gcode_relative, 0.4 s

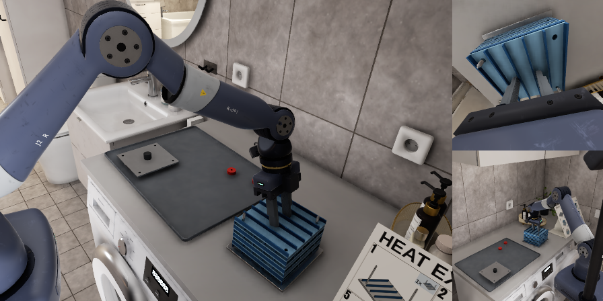R 640 -111 109, 7 -25 -97, 95 30 -1, 38. Base. Camera 239 -547 618, 42 75 -51, 88 -47 5

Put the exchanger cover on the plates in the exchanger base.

G91 G1 X0.2 Y0.1 Z5.2 A-0.2 B0.1 C0.0 S47.7
